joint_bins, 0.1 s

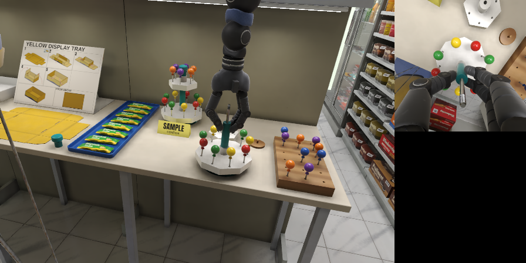R joints -31 125 -43 126 -9 -6 -154, 306 -674 114, 0 0 -100, -1 -100 0, 14, tips 0 -19 176, 15 18 177, -15 18 178. Torso joints 881. Base. Camera -384 -432 464, 87 -19 -46, -19 -98 5

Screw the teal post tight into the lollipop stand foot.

132 126 127 128 125 127 158 0 128 128 128 128 128 128 128 128 128 128 128 128 128
